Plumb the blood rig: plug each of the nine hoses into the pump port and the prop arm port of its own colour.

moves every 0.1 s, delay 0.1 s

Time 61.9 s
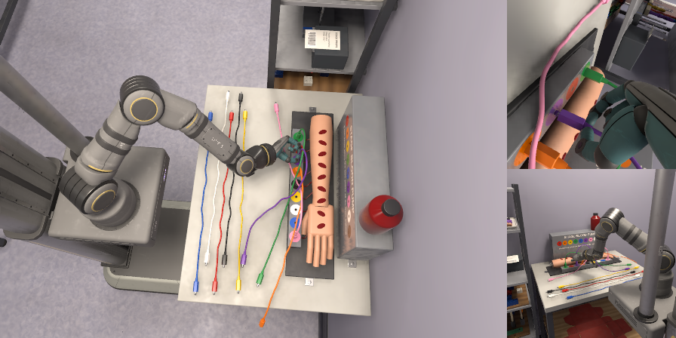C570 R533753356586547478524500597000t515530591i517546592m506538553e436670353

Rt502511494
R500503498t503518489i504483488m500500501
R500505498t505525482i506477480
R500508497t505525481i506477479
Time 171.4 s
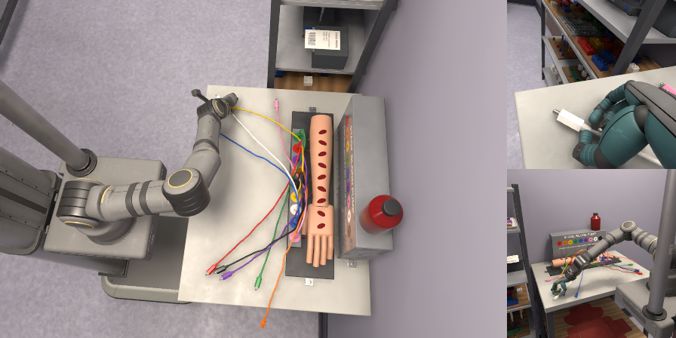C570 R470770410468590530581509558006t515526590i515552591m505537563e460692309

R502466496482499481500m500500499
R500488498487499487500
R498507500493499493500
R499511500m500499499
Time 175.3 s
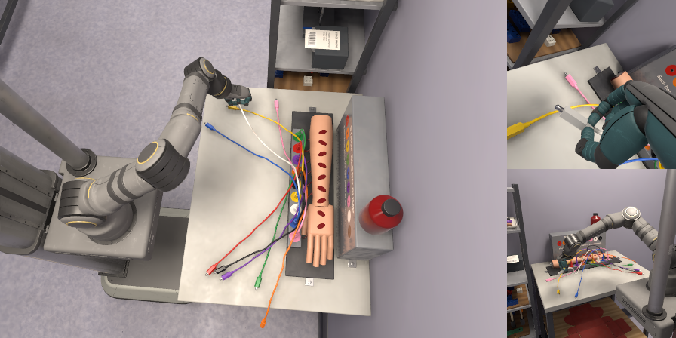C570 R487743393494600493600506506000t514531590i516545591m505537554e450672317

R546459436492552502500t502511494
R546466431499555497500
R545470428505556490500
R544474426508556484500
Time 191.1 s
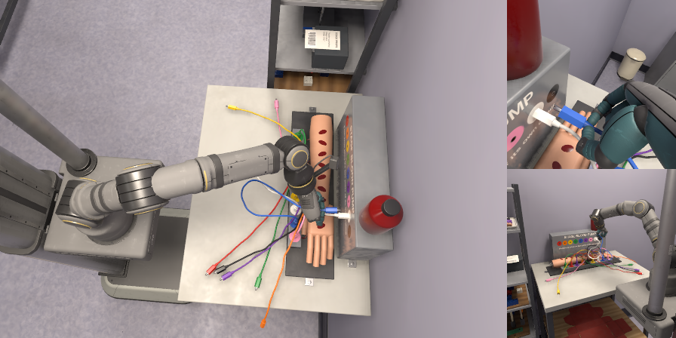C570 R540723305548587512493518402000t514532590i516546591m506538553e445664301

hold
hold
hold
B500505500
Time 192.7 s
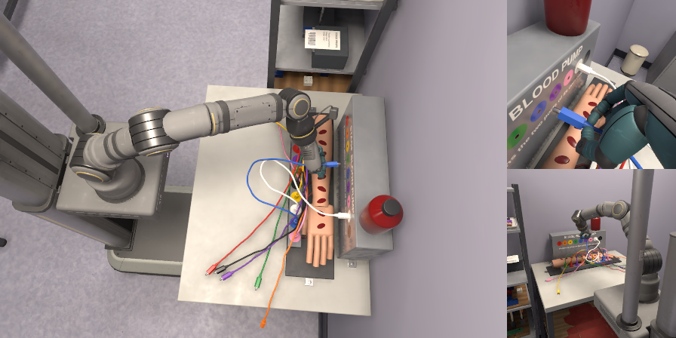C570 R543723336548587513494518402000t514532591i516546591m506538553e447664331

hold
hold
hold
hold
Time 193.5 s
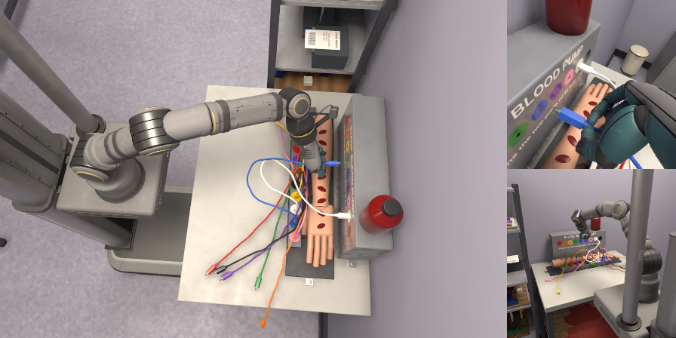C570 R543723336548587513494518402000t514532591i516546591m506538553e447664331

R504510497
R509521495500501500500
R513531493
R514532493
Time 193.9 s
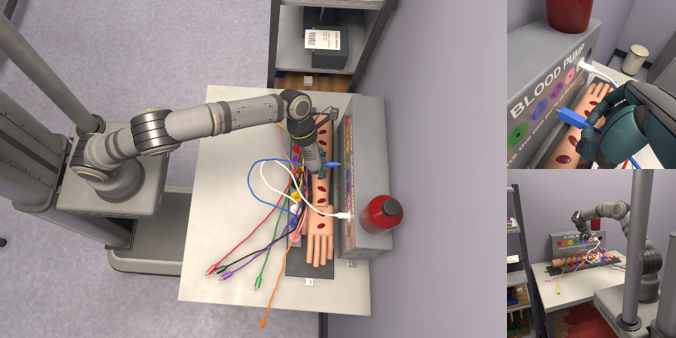C570 R544726336548587513494518402000t514532591i516546591m506538553e448665331

R510522495500501500500
R505512497
hold
hold
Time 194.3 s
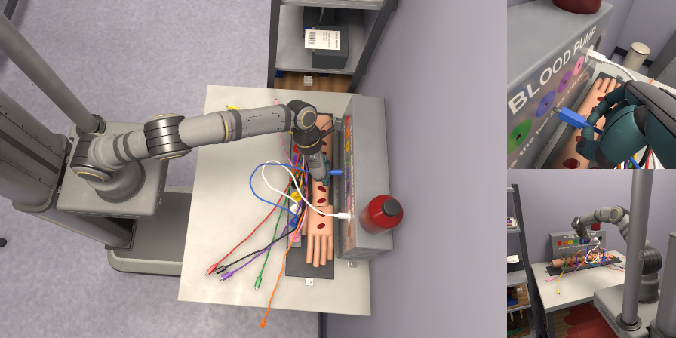C570 R548734334548587512493517402000t514532591i516546591m506538553e453671331

hold
hold
hold
R502500498
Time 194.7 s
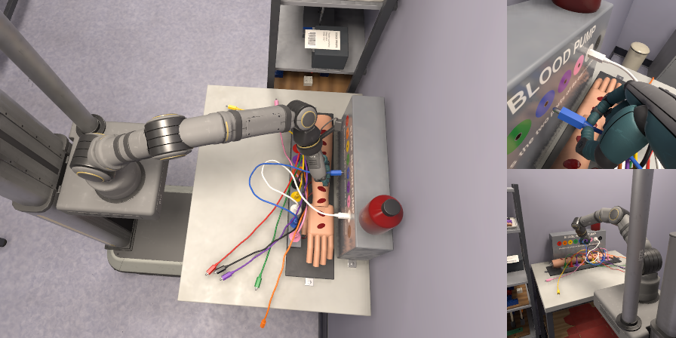C570 R548734334548587512492517402000t514532591i516546591m506538553e453671331

R505500497
R508500497
R509500498
R507500499
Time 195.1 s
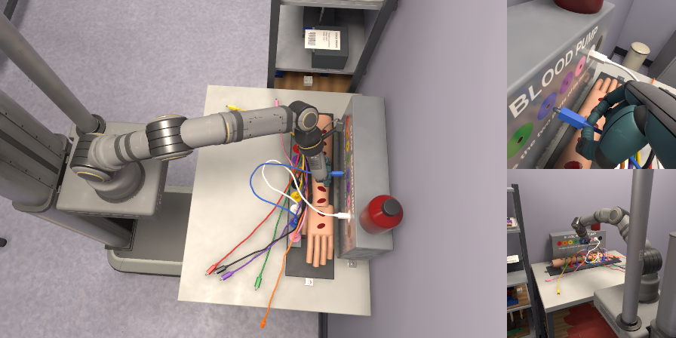C570 R549735334548587512492517402000t514532591i516546591m506538553e454672332

R505500499
R503498500500500499500
R503496501t501506497i500494497
R502495502t502507496i501493496
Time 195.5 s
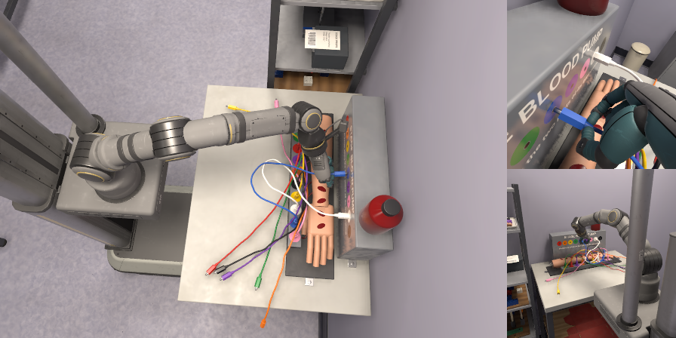C570 R551735333548587512492517402000t514532591i516547591m506538553e455674332

R502494502t502509496i502492496
Rt502509495i502491495
Rt502510494i501490494
Rt502511494
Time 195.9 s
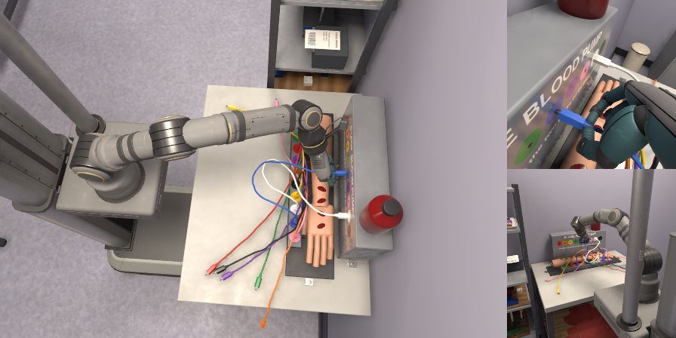C570 R551733334548587511492517402000t514532590i518547592m506538553e455674332

hold
hold
hold
R506498503t501514492i498487492
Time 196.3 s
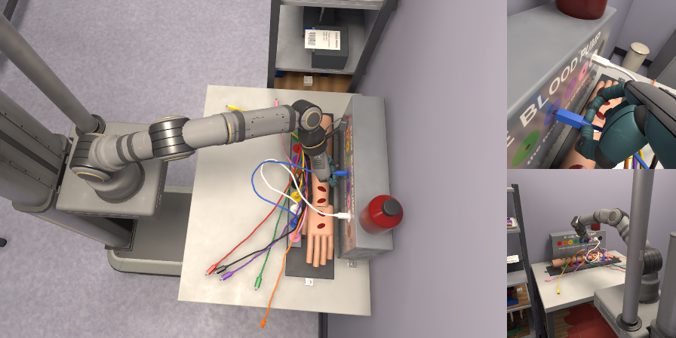C570 R551733333548587511492517402000t516532590i520547592m506538553e455674332

R508498503t502521485i499481485
R510499504t504524481i501477480
R510500503i505477480
R512500503
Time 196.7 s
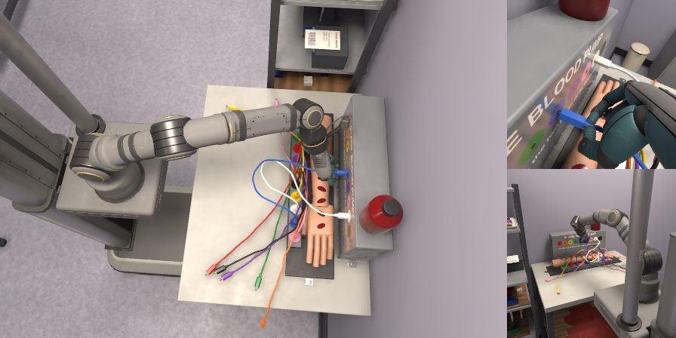C570 R552733334548587511492517402000t513533590i516547592m506538553e455675333

R513500503
Rt506522483
hold
R506498501
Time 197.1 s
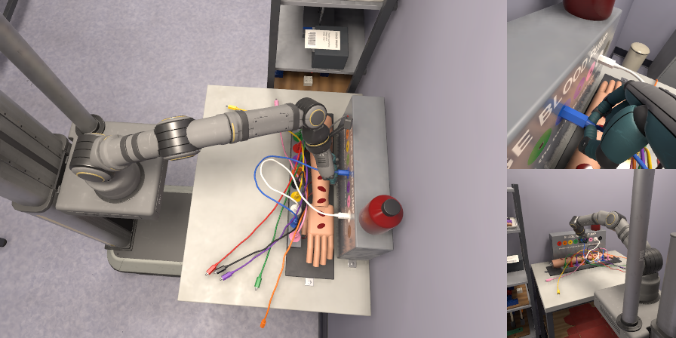C570 R553733335548587511491517402000t513534589i515547591m506538553e457678334

R504498500
R502499499
R500499499
hold
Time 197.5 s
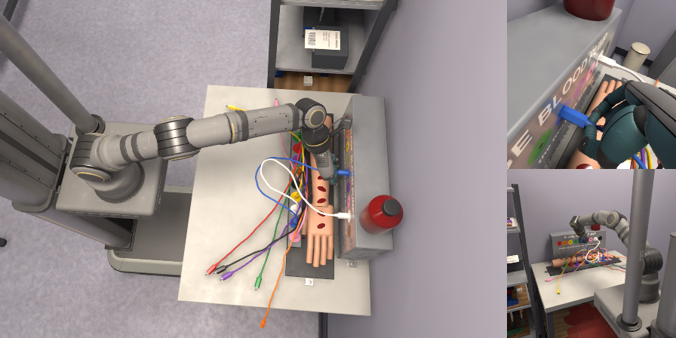C570 R553733335548587511492517402000t513534589i515547591m506538553e456677334

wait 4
R500500499500500500500
hold
hold
hold
Rt505521484i505479483
Rt503513491i503486490m500500503
Rt502500499i501499498m500500506
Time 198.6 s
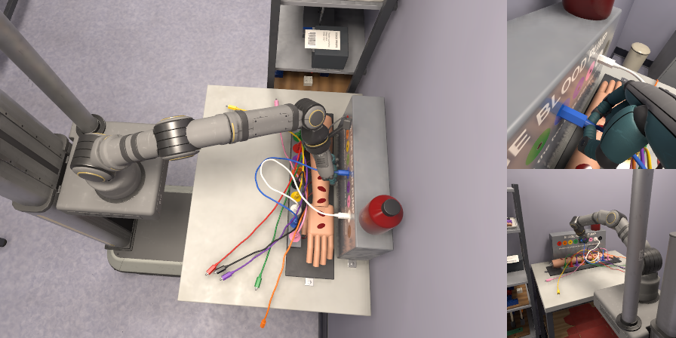C570 R553734334548587511492517402000t513534589i516547591m506538553e456676333

Rt501493501i499505500m500499508
Rt501493502i499506501m500499507
Rt501493502i499506501
Rt500497501i499503501
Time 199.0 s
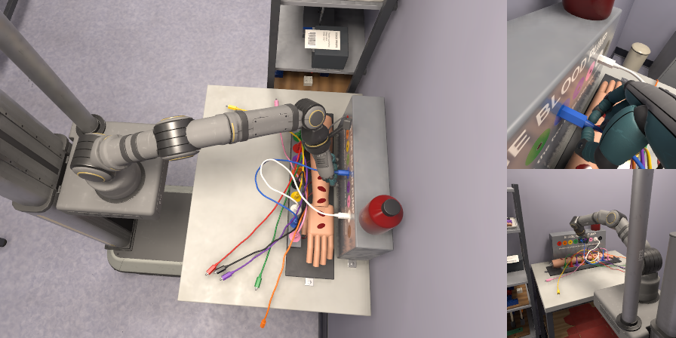C570 R553734334548587511492517402002t514529590i515551591m506536561e456676333

Ri499500500
R498496499i500499500m499501501
R493486498
R488475495500502499500
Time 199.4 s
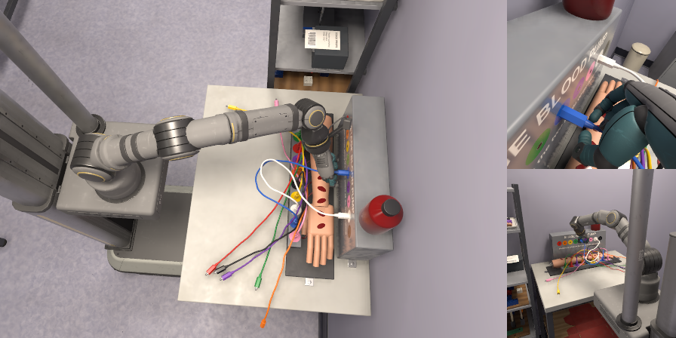C570 R553733334548587511492517402006t515526591i515553592m505536562e456676333

R484466491498510496500
R481463486497521492500
R479463481494535488500
R477467475493546486500
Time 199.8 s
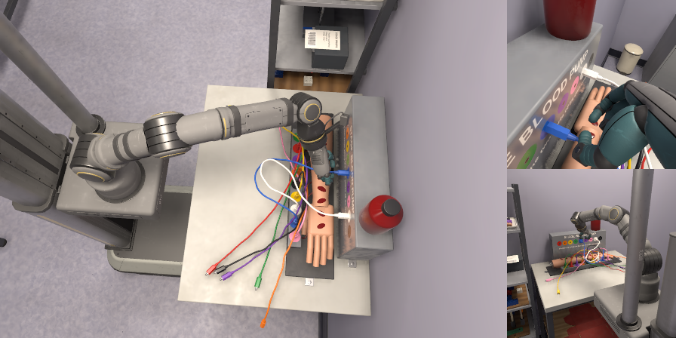C570 R549724332552585506484516403006t515526591i515553592m505537563e452670333

R475475470493553486500
R473484466494556487500
R471491462496557487500
R469498457499558487500
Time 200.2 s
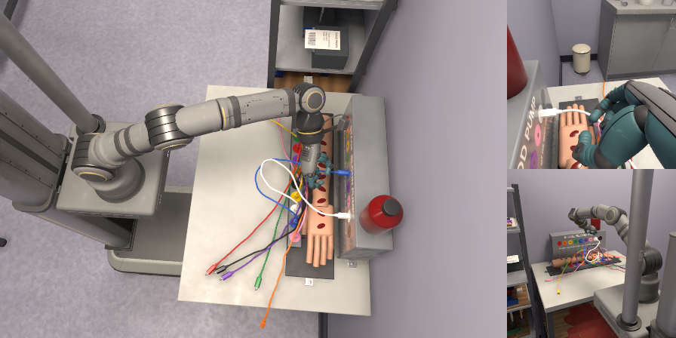C570 R541715322558575469437516424006t515526591i515553592m505537563e453672337

R466507452502558486500
R463517447504557486500
R460527445505556485500
R456533444505555486500
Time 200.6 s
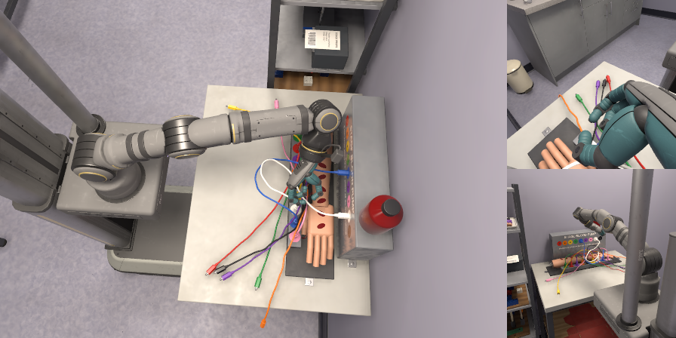C570 R529715306537568437407529477006t515526591i515553592m505537563e459682335

R452537446506555489500
R449539450508554492500
R447542456511552496500
R447546463515548500500
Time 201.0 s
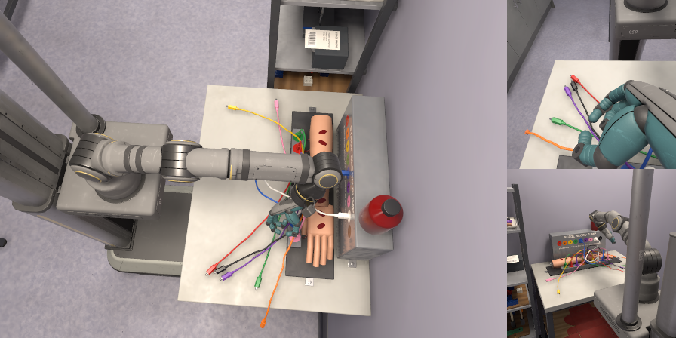C570 R513727288503570428417542537006t515526591i515553592m505537563e458683321

R447552472520542504500
R450557480524535506500e481522448
R454558487527529506500e477530447
R460555491525523505500e477533454
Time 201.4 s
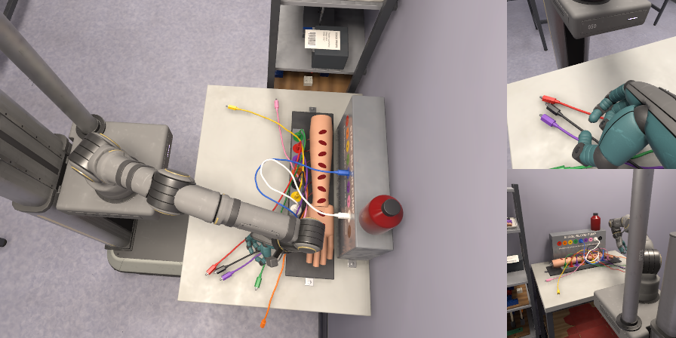C570 R495744278470582451446528580006t515526591i515553592m505537563e452686304

R468547492517515503500
R477537494509508501500
R487522496
hold
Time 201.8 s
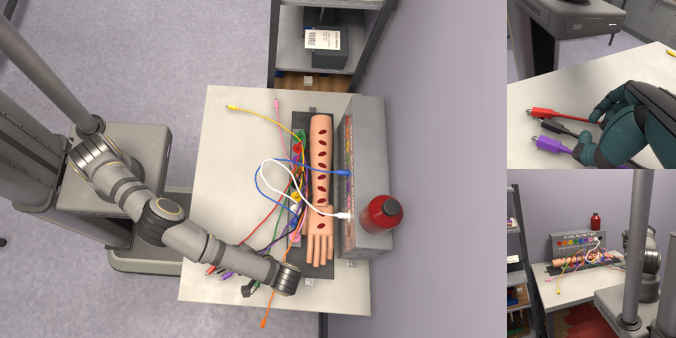C570 R483761276458588478464507593006t515526591i515553592m505537563e446695291

hold
hold
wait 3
R501500501
hold
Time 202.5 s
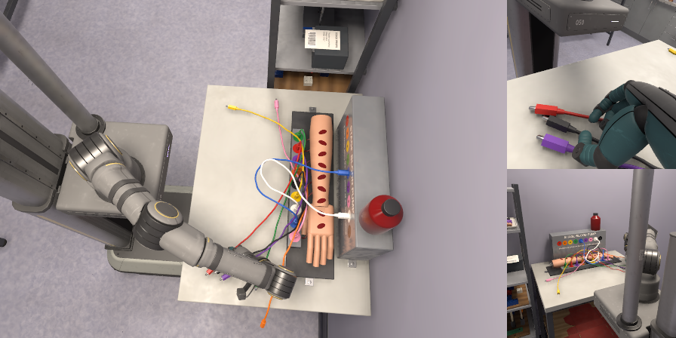C570 R481764276458588479465506593006t515526591i515553592m505537563e445695290

hold
hold
R495504502499489500500
R491509503497480499500
R488515502496476499500
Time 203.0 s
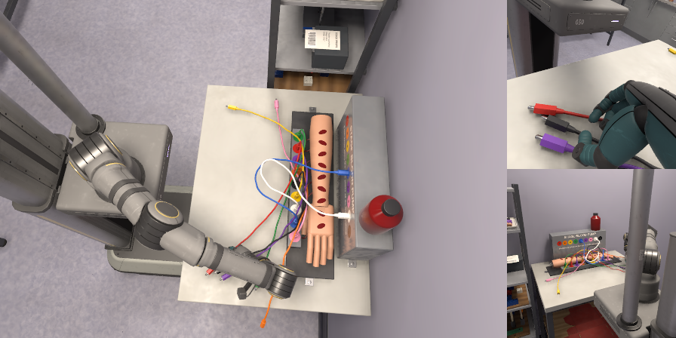C570 R481764276459588478463506593006t515526591i515553592m505537563e445695290

R489517499497480499500
R491517496498488499500
R493515496
R495510497
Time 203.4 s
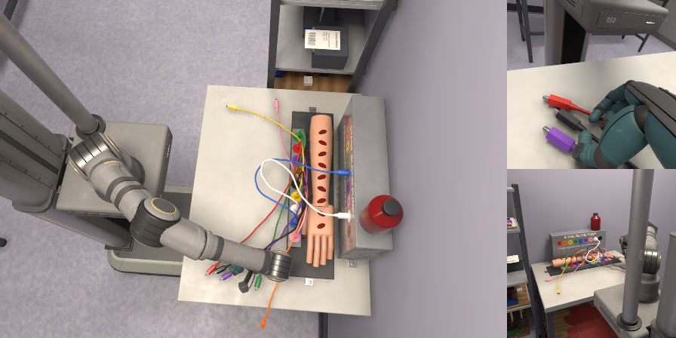C570 R478769276467588466442510581006t515526591i515553592m505537563e444691291

Rt500501500
hold
hold
hold
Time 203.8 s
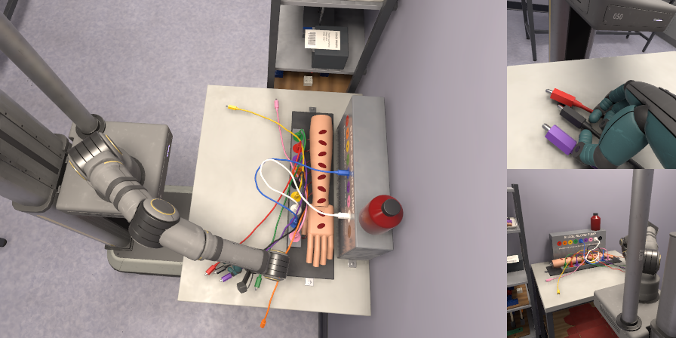C570 R477771275468588465441510580005t515527591i515552591m505537563e444691291

hold
Rt500502500i500498501
Rt500504500i500496501
hold
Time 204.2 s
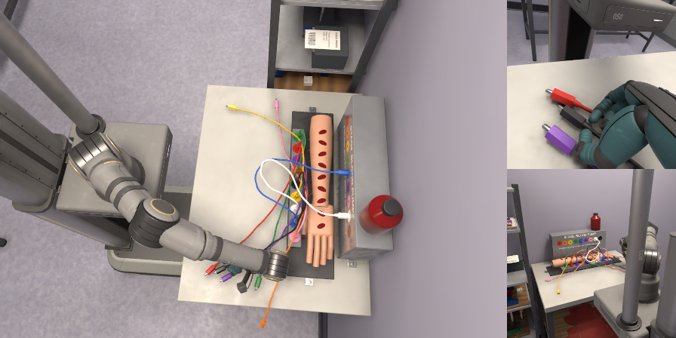C570 R477771275468588465441510580004t515528591i515551592m505537563e444691290

Rt500503500i501495500
R500503498t500503500i501494500
Rt500503500
Rt500501499i500498499m500500499
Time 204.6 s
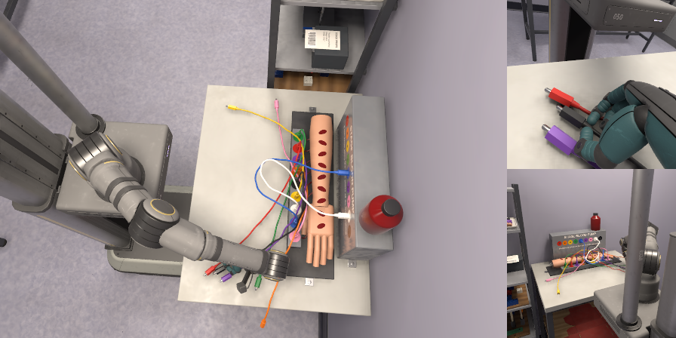C570 R476771275467588465441510580000t515530591i516547592m505537563e444691290

Rt501506496i501494496m500500498
Rt501510494i502490494m501500497
Rt501511494i502489494
R500502499m500500497
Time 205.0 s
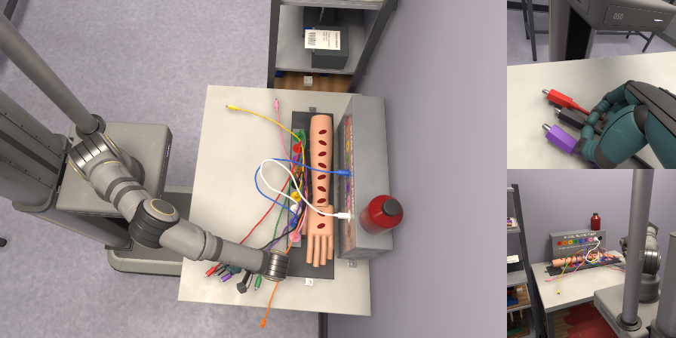C570 R477771275468588465441510580000t515531590i516546591m505537561e444692290

R502498501
R504493503m500500497
R506489505
R506486506t501509495i502491495m500500497
